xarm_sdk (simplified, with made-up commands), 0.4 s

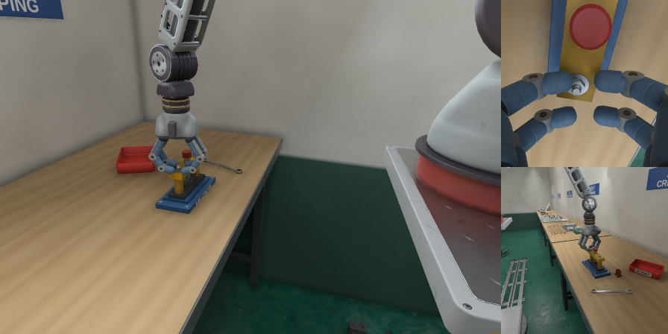R 691 -241 94, 0 -1 -100, -98 -21 0, 17, tips 18 -17 131, 18 16 130, -18 16 130, -18 -16 130. Base. Camera 369 400 416, 20 -89 -40, -97 -24 4
arm.set_servo_cartesian([690.8, -240.5, 94.3, 179.8, -0.3, -77.9])
arm.set_gripper_position(115)
arm.move_thumb(18.3, -17.1, 130.9)
arm.move_index(18.4, 16.0, 130.4)
arm.move_middle(-18.4, 15.7, 130.4)
arm.move_ring(-18.4, -15.5, 130.4)
base.move(0.0, 0.0, 0.0)

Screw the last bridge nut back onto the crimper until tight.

arm.set_servo_cartesian([693.2, -232.0, 92.0, 179.6, -0.1, -68.0])
arm.set_gripper_position(103)
arm.move_thumb(18.6, -16.1, 129.8)
arm.move_index(18.4, 15.2, 130.3)
arm.move_middle(-18.4, 15.3, 130.3)
arm.move_ring(-18.4, -15.4, 130.3)
base.move(-0.1, -0.1, 0.0)
